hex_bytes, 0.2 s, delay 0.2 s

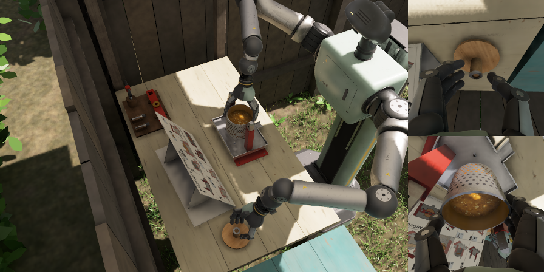R 117 1202 984, -10 94 -33, 96 0 -29, 113, tips 0 -67 146, 23 60 147, 0 63 147, -23 60 147. L 92 1301 506, -42 90 -11, 26 0 -97, 43, tips 0 31 145, 23 -30 147, 0 -30 147, -23 -30 147. Base. Camera 1366, -3 81 59, 100 4 0

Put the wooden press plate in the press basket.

83680788B80080080039480080080080080080080080080080080080080380084D800800800D6B8007AA800800857800800857800800857800800800800
